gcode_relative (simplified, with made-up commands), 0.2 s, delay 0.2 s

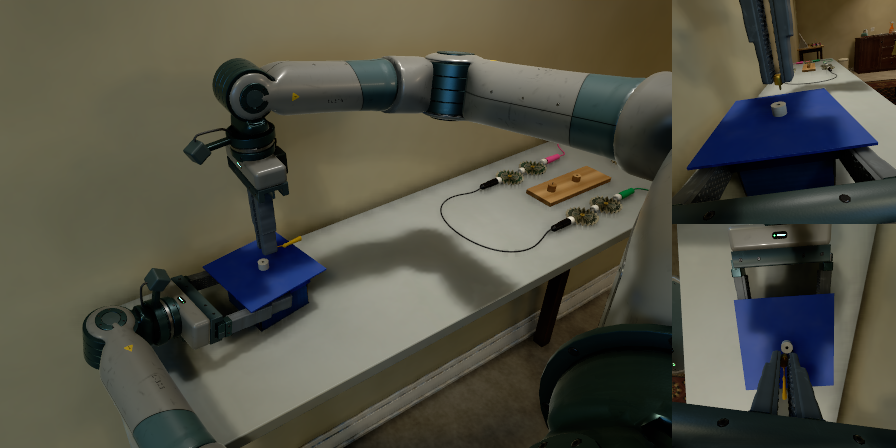R 636 -82 128, -1 0 -100, 92 -39 -1, 10. L 643 -70 44, -18 -96 -21, -98 18 0, 108. Base. Camera 109 374 640, 52 -63 -57, -78 -62 -3

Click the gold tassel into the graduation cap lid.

T1 G91 G1 X-0.1 Y-0.1 Z-0.8 A0.0 B-0.2 C-0.1 S0.1
T2 G91 G1 X-0.1 Y-0.4 Z0.0 A0.0 B0.0 C0.0 S103.6
